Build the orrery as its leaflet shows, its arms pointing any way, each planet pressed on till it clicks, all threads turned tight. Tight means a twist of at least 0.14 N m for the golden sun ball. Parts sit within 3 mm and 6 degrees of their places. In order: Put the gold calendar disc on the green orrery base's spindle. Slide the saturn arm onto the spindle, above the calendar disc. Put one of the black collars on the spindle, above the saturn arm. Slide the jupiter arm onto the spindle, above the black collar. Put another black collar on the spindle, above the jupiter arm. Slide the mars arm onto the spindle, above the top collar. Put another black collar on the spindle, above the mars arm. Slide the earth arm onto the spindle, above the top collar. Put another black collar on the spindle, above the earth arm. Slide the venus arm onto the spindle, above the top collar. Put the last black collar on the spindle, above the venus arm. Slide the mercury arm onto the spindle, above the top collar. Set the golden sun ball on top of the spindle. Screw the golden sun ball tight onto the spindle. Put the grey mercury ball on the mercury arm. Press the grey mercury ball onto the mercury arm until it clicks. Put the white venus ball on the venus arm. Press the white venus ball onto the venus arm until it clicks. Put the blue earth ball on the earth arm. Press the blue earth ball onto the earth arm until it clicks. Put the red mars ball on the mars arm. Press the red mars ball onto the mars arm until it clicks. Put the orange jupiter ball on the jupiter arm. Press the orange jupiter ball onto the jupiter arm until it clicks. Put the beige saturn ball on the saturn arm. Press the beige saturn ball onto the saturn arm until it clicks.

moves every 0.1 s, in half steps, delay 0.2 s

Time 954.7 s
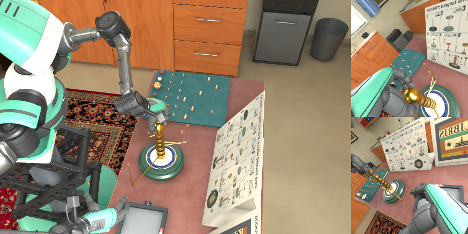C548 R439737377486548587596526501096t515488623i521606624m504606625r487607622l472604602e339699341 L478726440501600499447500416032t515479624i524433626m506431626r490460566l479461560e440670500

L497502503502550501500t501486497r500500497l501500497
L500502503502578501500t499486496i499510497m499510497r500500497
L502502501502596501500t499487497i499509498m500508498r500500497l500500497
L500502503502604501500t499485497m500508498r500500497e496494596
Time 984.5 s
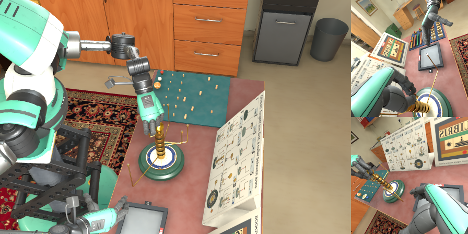C548 R439737377486548587597526501096t515488623i521606624m504606625r487607622l472604602e339700341 L468727436500600500466500594003t516463624i524446626m506443625r490457556l478458551e439712533

hold
Lt500493498i499503499m500504499
L502506504t499500500i500501500m500500501
Lt500501500i500499500m500499500
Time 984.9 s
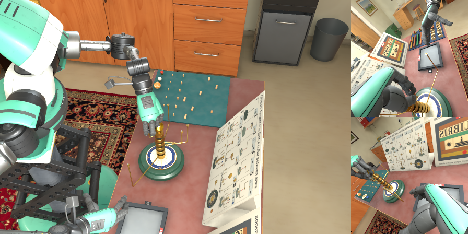C548 R439737377486548587597526501096t515488623i521606624m504606625r487607622l472604602e339700341 L468727436500600500466500594003t516463624i524446626m506443625r490457556l478458551e439712533

Lt500502500i500498500m500498500
Lt500503500i500497500m500498499
Lt500503500i500496500m500497500
Lt500506500i500491500m500494500r500500503l500501503
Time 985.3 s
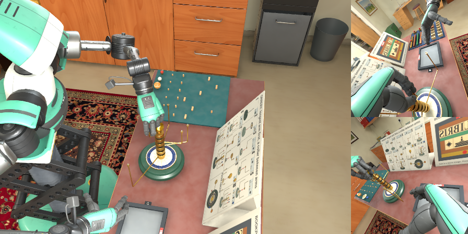C548 R439737377486548587597526501096t515488623i521606624m504606625r487607622l472604602e339700341 L469728437500600500466500594006t516465624i524445626m506442625r490457556l478458551e439712534

Lt500504500i500492499m500496500r500501504
Lt499503500m500497500r500502507l501502506
Ll500501503
L498490499r499500504l500500503
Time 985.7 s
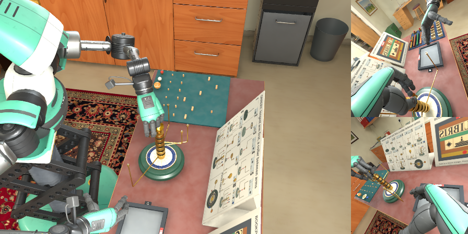C548 R439737377486548587597526501096t515488623i521606624m504606625r487607622l472604602e339700341 L469727437500600500466500594018t516470624i524437625m506437625r490458559l478459553e439712534

L498472499r500500502l500500502
L497472500501500498500t500494500i500504500m500504500r500501503l501501503
Lt500495500r500501502
L500502500t500495500i500504500m500504500
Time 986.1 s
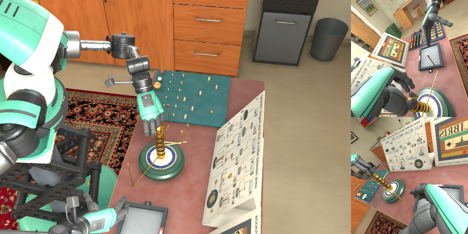C548 R439737377486548587597526501096t515488623i521606624m504606625r487607622l472604602e339700341 L468724436500600500466500594019t515470624i524436625m506436625r490459564l478460557e440710533

L500508500t500495500i500505500m500505500
L498510499503500497500
L494508498505500491500t500495500i500505500m500505500
L490506497506500487500t500495500i500505500m500505500
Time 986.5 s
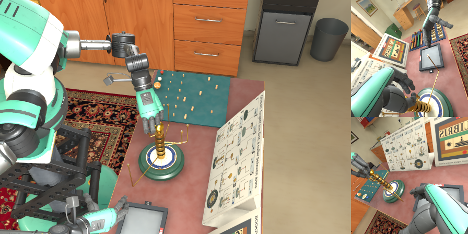C548 R439737377486548587597526501096t515488623i521606624m504606625r487607622l472604602e339700341 L468724436501600501466500594007t515464625i524441625m506442625r490460566l479461559e440710533

L490506497506500484500t500500499i500505500m500500499
L493508496506500487500t500501499i499505500m500500499
L498512499t500493498i499501499m499504498
L500516500t501487497i498502498m499507498r500500497l500500498
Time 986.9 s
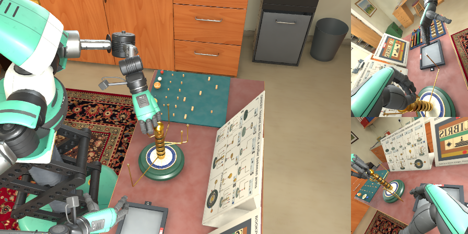C548 R439737377486548587597526501096t515488623i521606624m504606625r487607622l472604602e339700341 L467724436511599505466499594002t515462625i524447625m507443626r490460566l479461559e440709533

L502516501t501483495i499503498m499509497l501500497
L503520503i499504498m500510496r500500497
L503524503t500487495m500512494r500500497l501499497
L503524503m500511495r500500497
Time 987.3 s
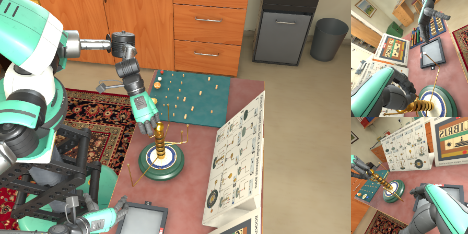C548 R438737377486548587597526501096t515488623i521606624m504606625r487607622l472604602e339699341 L467726436512599505466499594000t516458624i523449624m506442627r490460563l479461557e440709533

Lt500489496i499503499l500500498
Lt501486495r500499497l500500498
hold
hold
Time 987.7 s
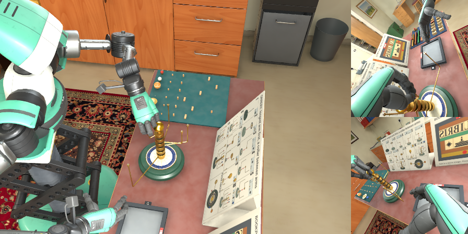C548 R438737377486548587597526501096t515488623i521606624m504606625r487607622l472604602e339699341 L467726436513599505466500594000t516458624i523449624m506442626r490460559l479460554e440710533

L503526503r500499498l500499498
L503528503
hold
Lr500499499l500499499
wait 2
L500516503r499499499
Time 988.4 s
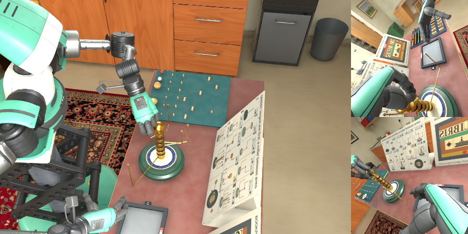C548 R438737377486548587597526501096t515488623i521606624m504606625r487607622l472604602e339700341 L467726436513599505466500594000t516458624i523449624m506442626r490458557l478459551e440710533

L500508503t500490497i499502499m500508497
L500506500t500497499i500501500m500503499r500499500
L500504500t500501500i500499500m500500499r501501501
L503500503498500509500t500502500m500499500
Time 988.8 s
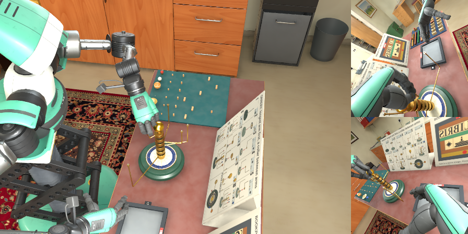C548 R439737377486548587597526501096t515488623i521606624m504606625r487607622l472604602e339700341 L467726436512599505466499594000t516458624i523448624m506441627r490457556l478458551e440709533

L507494504494500513500t500502500i500498500m500498500
L509490505492500516500t500503500i500497500m500497500
L508488506493500515500t500502500
L503480521497498510500t499508500i500492500m500494499r500501502l500501502
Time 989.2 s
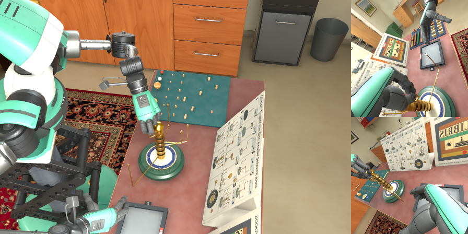C548 R439737377486548587597526501096t515488623i521606624m504606625r487607622l472604602e338700341 L468724436504600502466500594003t516461624i523447624m506439627r491458557l478458551e440710533

L500474541499496504500t499513500i500487501m500490499r500502503l500501503
L497478570500494500500t499512500i501487501m500493499r499501506l501503504
L495488594500492500500l501501505
L496494606500492500500r500501503e458498585
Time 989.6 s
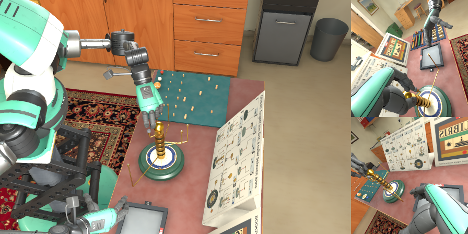C548 R439737377486548587597526501096t515488623i521606624m504606625r487607622l472604602e338700341 L468719445500600500464500593024t515472624i523435625m506431625r491460560l478460554e438709539

L496500608500492500500t500502500i500499500r500500502l500500503
L495504607500492500500r500500502
L495510607502492501500l500500502
L496516606502492501500r500500502
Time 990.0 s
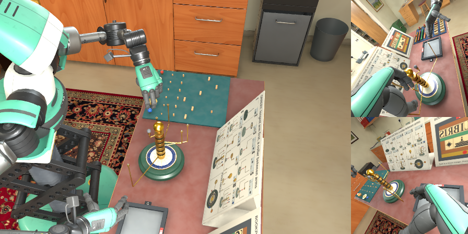C548 R439737377486548587597526501096t515488623i521606624m504606625r487607622l472604602e339699341 L467718468501600500458501591030t515475624i524431625m506430625r490460564l479461558e427710557

L496520606502492501500
L496526606502492501500
L496530606499492502500
L496534603499492502500
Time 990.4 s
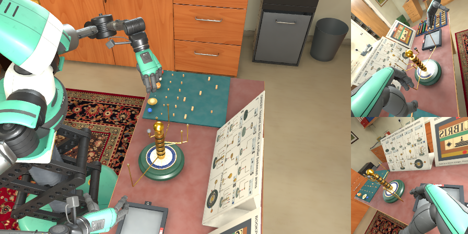C548 R439737377486548587597526501096t515488623i521606624m504606625r487607622l472604602e339699341 L466722490501600500452500588030t515476624i524431625m506430625r490460566l479461559e410711572

L497536601502490501500
L495542600502492501500
L497546598502492501500
L495548597500492500500
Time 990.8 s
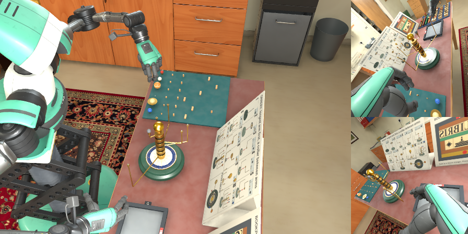C548 R439737377486548587597526501096t515488623i521606624m504606625r487607622l472604602e339699341 L464729512500600500447500585030t515476624i524431625m506430625r490460566l479461559e390706582

L496550596500492500500
L496556593502492501500
L497558591502492501500
L496560590500492500500
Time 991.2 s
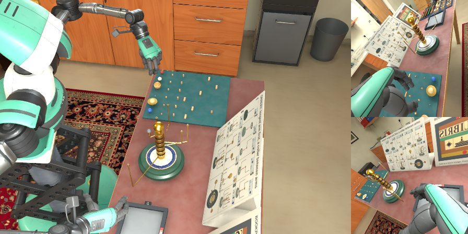C548 R439737377486548587597526501096t515488623i521606624m504606625r487607622l472604602e339699341 L463740532500600500442500582030t515476624i524431625m506430625r490460566l479461559e375694586

L497562588500492500500
L498566584500494500500
L501566574501494498500
L507562548
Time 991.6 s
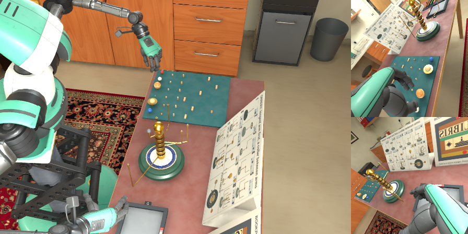C548 R439737377486548587597526501096t515488623i521606624m504606625r487607622l472604602e339699341 L463753551500600500438500578030t515476624i524431625m506430625r490460566l479461559e370688586

L513550521
L511530506
hold
L501502498
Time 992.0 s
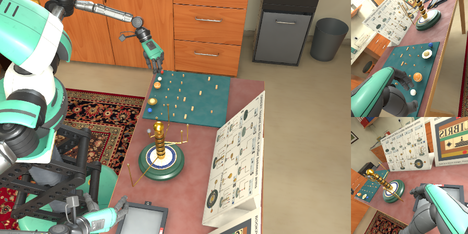C548 R439737377486548587597526501096t515488623i521606624m504606625r487607622l472604602e339699341 L465763558500600500436500577030t515476624i524431625m506430625r490460566l479461559e372692586

hold
L503504497
L515516494499498502500
L528528492
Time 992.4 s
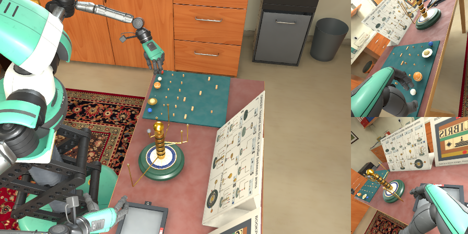C548 R439737377486548587597526501096t515488623i521606624m504606625r487607622l472604602e339699341 L465763558501600500436500577030t515476624i524431625m506430625r490460566l479461559e372693586

L532536490
L526538490t500498500i500501500m500502500
L515536494t500496500i500502500
L505530497t500499500i500501500
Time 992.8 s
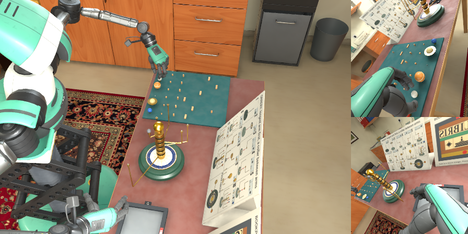C548 R439737377486548587597526501096t515488623i521606624m504606625r487607622l472604602e339699341 L471769556500600500436500577030t515475624i524431625m506431625r490460566l479461559e378702585

L500520500t500496499i500502499m500502499
Lt500501500i500499500m500501500
Li500499500m500500501
Li500499501m500499501
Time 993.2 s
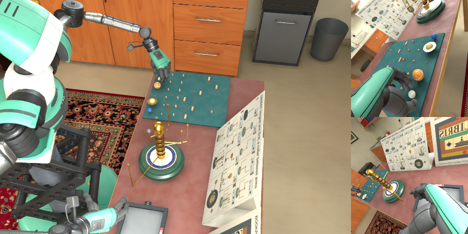C548 R439737377486548587597526501096t515488623i521606624m504606625r487607622l472604602e339699341 L471774556500600500436500577025t515473624i524432625m506433625r490460566l479461559e379705585

Lt500499500i500502500m500502500
Lt500496500i500505500m500506499
L500504500i500505500
Lt500496500i500505500m500505500e502492501
Lt500497500i500505500m500504500
Lt500497500i500505500m500504500
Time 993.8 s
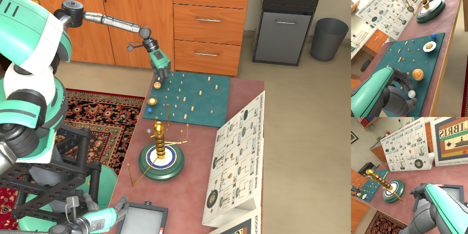C548 R439737377486548587597526501096t515488623i521606624m504606625r487607622l472604602e339699341 L471774556500600500436500577017t515470624i524437625m506438625r490460566l479461559e379704585

Lt500497500i500505500m500505500
Lt500501500i500506500m499500500
L500502500t500497499i499502499m500501499
Lt501491497i499503498m500503498r500499498l500500498
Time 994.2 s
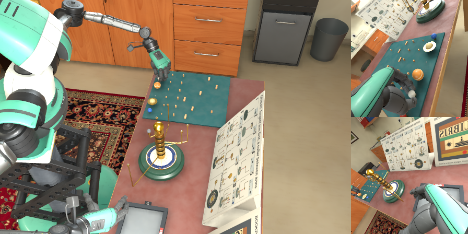C548 R439737377486548587597526501096t515488623i521606624m504606625r487607622l472604602e339699341 L471774556500600500436500577012t515469625i524442626m506442626r490460566l479461559e379704585

L500498500t501487497i499503498m500505498r500500497
L501476496t501491498i499503499m500503499l501500497
L501454486500498500500i499504499m500504499r500500497
L502446457i499505498r500500497l501499498
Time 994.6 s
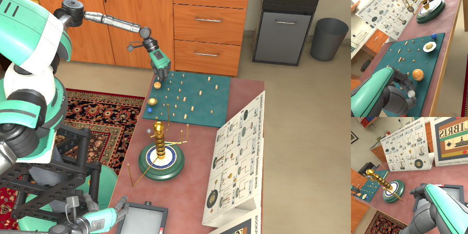C548 R439737377486548587597526501096t515488623i521606624m504606625r487607622l472604602e339699341 L472772555500600500436500577010t515467624i524441625m506441625r490460563l479460557e379703585

L500448428500496500500m500505498r500500497l500500498
L502450413500496500500
L503454409499496502500t501491498r500500497l500500498
L503454409499496502500t501490497m499505498l500499498
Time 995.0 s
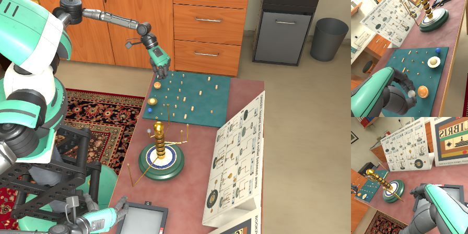C548 R439737377486548587597526501096t515488623i521606624m504606625r487607622l472604602e339699341 L472760542500600500434500575010t515467624i524442625m507442625r490460560l479460555e379701585

L503454409500496500500r500499497l500499498
L503454409500496500500l500499498
L503454409498494499500t501490497i499506499
L503454409i499506498m500506497r499499499l500499499e555520481
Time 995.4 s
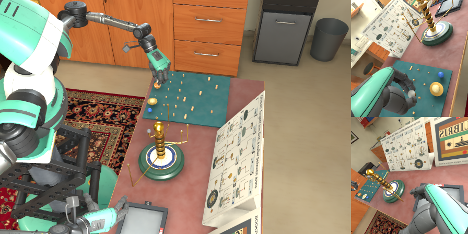C548 R439737377486548587597526501096t515488623i521606624m504606625r487607622l472604602e339699341 L473750523499600500432499573010t515466624i524441625m506442625r490459557l478459552e386706583

L503454409500496500500t501490497l500499499
L503454409500496500500t501489497r499498499
L503454409500496500500
L501454408500496500500
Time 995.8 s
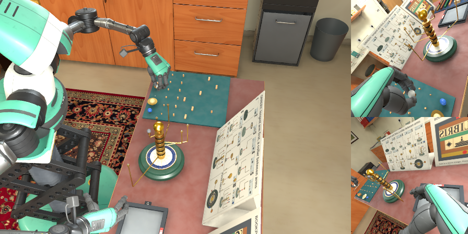C548 R439737377486548587597526501096t515488623i521606624m504606625r487607622l472604602e339699341 L474739503500600500429500570010t515467624i524442625m506442625r490458556l478458551e399712578

L501454408500496500500
L501454410500496500500
L501454410501494498500
L503454409
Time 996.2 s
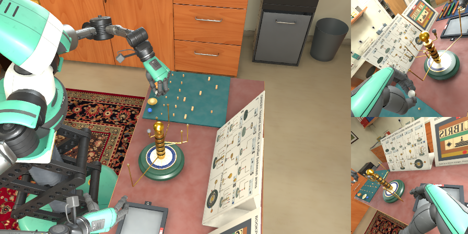C548 R439737377486548587597526501096t515488623i521606624m504606625r487607622l472604602e339699341 L474729483499600500427500568010t515467624i524442625m506442625r490458556l478458551e416714566

L501456408498496499500e570474428
L501462410498496499500e561470429
L501474418498496499500
L500504443
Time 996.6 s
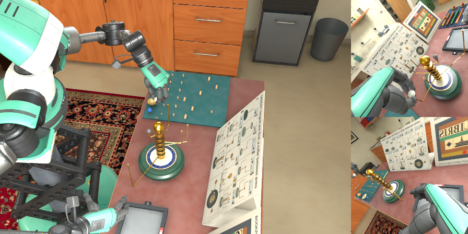C548 R439737377486548587597526501096t515488623i521606624m504606625r487607622l472604602e339700341 L475720464500600500424500566010t515467624i524442625m506442625r490458556l478458551e431709551

L500530474500498500500
L499528494
hold
hold
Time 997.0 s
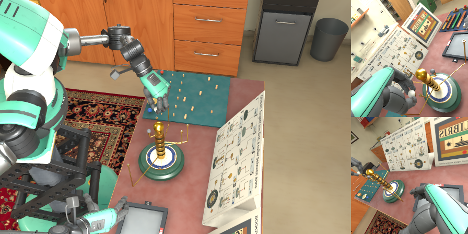C548 R439737377486548587597526501096t515488623i521606624m504606625r487607622l472604602e339700341 L475722456499600500423499564010t515467624i524442625m506442625r490457556l478458551e435710545

hold
L495510496
L494516492
L497514495
L501510498
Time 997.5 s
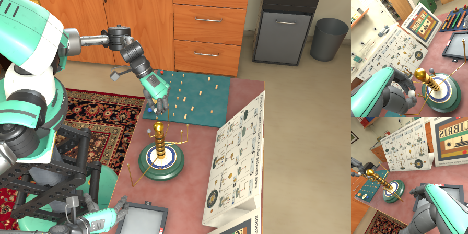C548 R439737377486548587597526501096t515488623i521606624m504606625r487607622l472604602e338700341 L475723455500600500423500564010t515467624i524442625m506442625r490457556l478458551e434711545

L503510500
L504512501
L502512501
L500510500
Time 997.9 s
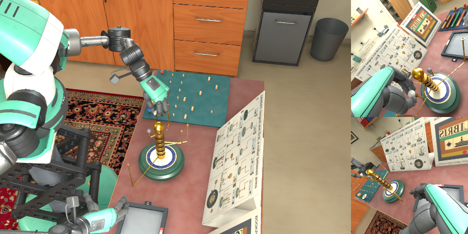C548 R439737377486548587597526501096t515488623i521606624m504606625r487607622l472604602e339700341 L475725455500600500423500564010t515467624i524442625m506442625r490457556l478458551e434712545

hold
hold
hold
Lt501494498i499503499m500503499
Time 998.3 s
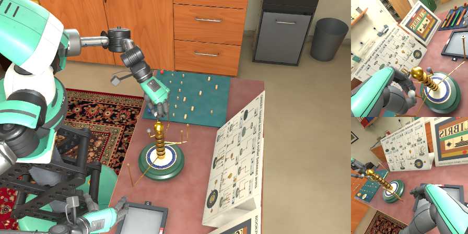C548 R439737377486548587597526501096t515488623i521606624m504606625r487607622l472604602e339700341 L475727455500600500423500564010t515467624i524442625m506442625r490457556l478458551e434712545

Lt499500500i500501500m500501500
Lt500501500i500499500m500499500
Lt500501500i500498500m500498500
Lt500502500i500497500m500497500
Lt500503500i500497500m500497500
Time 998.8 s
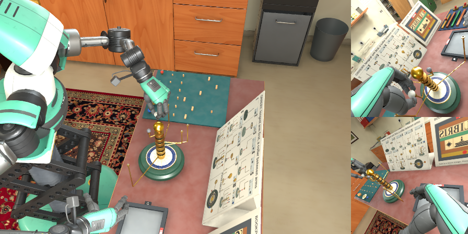C548 R439737377486548587597526501096t515488623i521606624m504606625r487607622l472604602e339700341 L475727455500600500423500564012t515468624i524441625m506441625r490457556l478458551e434712545

Lt500504500i500495500m500495500r500500503l501502502
Lm500495500r500501504l500501503
Lr500502507l501502506
Ll500501504
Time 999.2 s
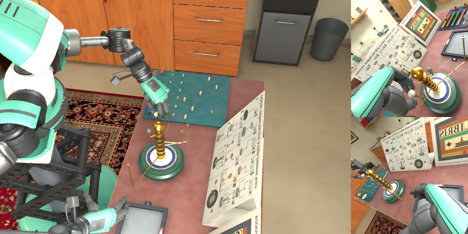C548 R439737377486548587597526501096t515488623i521606624m504606625r487607622l472604602e339700341 L475727455500600500423500564020t515472624i524436625m506437625r490458557l478459552e434712545

L499492502r500500504
L497474500r500500502l500500502
L498470499501500498500t500495500i500505500m500505500r500500503l501501503
hold
